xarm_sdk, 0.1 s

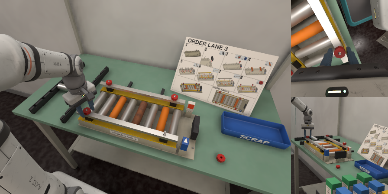R 379 145 105, 0 0 -100, -95 30 0, 39. Base. Camera 68 -235 616, 66 25 -71, 36 -93 1
arm.set_servo_cartesian([379.3, 145.0, 105.2, 179.9, -0.1, -107.4])
arm.set_gripper_position(298)
base.move(0.0, 0.0, 0.0)

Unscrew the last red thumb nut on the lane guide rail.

arm.set_servo_cartesian([379.3, 145.1, 105.1, 179.9, -0.2, -121.5])
